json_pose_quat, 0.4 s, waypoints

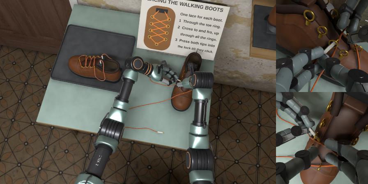R 715 18 883, 27 23 -93, 53 -84 -5, 8, tips 0 -13 145, 12 12 147, -12 12 146. L 734 72 848, 21 -82 -53, -91 -36 21, 0, tips 0 2 146, 12 -6 147, -12 -1 147. Base. Camera 131 58 2144, 34 11 -93, 34 -94 1
{"right": {"position": [0.715, 0.018, 0.883], "rotation": [0.074, -0.946, -0.270, -0.166], "gripper": 0.008, "thumb": [0.000, -0.013, 0.145], "index": [0.012, 0.012, 0.147], "middle": [-0.012, 0.012, 0.146]}, "left": {"position": [0.734, 0.072, 0.848], "rotation": [0.342, 0.753, -0.448, 0.341], "gripper": 0.000, "thumb": [0.000, 0.002, 0.146], "index": [0.012, -0.006, 0.147], "middle": [-0.012, -0.001, 0.147]}, "base": [0.000, 0.000, 0.000]}

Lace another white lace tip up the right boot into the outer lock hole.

{"right": {"position": [0.719, 0.023, 0.871], "rotation": [0.077, -0.945, -0.272, -0.164]}, "left": {"position": [0.730, 0.060, 0.854], "rotation": [0.344, 0.751, -0.447, 0.343], "thumb": [0.000, -0.006, 0.142], "index": [0.012, 0.002, 0.144], "middle": [-0.012, 0.006, 0.144]}}
